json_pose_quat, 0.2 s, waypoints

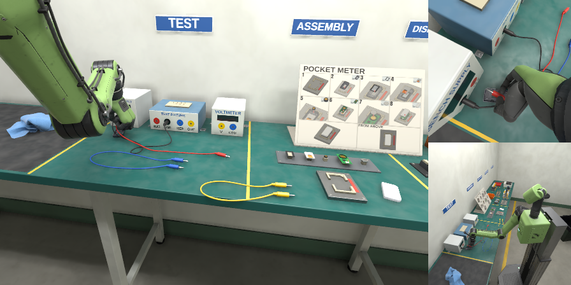R 583 -194 32, 40 48 -78, -25 -76 -60, 0, tips 17 36 106, 19 56 108, 7 45 62, -10 43 55. Base. Camera -279 -378 367, 88 -19 -44, -20 -98 3
{"arm": {"position": [0.583, -0.194, 0.032], "rotation": [0.291, -0.926, 0.183, -0.157], "gripper": 0.000, "thumb": [0.017, 0.036, 0.106], "index": [0.019, 0.056, 0.108], "middle": [0.007, 0.045, 0.062], "ring": [-0.010, 0.043, 0.055]}, "base": [0.000, 0.000, 0.000]}

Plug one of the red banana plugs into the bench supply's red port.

{"arm": {"position": [0.590, -0.198, 0.032], "rotation": [0.289, -0.928, 0.179, -0.153], "thumb": [0.021, 0.057, 0.092], "index": [0.024, 0.034, 0.090]}}
